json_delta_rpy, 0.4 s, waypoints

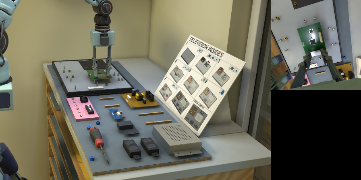R 489 201 87, 0 0 -100, 100 0 0, 39. Base. Camera 53 -1458 644, 32 88 -35, 95 -32 4

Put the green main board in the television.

{"arm": {"position": {"x": 0.7, "y": -0.9, "z": -2.4}, "rotation": {"roll": 0.2, "pitch": 0.1, "yaw": 0.0}, "grip": 0.23}, "base": {"forward": 0.0, "left": 0.1, "turn_left": 0.0}}
